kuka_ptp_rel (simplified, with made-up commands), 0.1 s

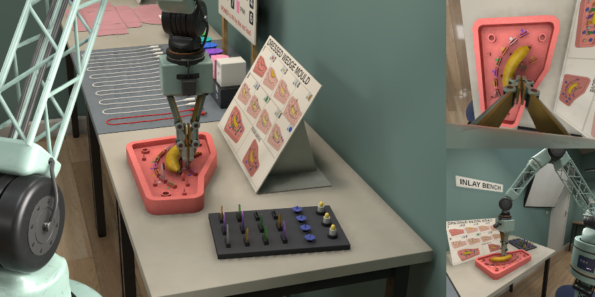R joints 34 41 104 0 35 -28, 663 -425 870, 0 0 -100, -11 -99 0, 1. Torso joints 76. Base. Camera -959 -50 1653, 87 -25 -42, -28 -96 0

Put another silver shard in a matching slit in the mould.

GRIP(15.9)
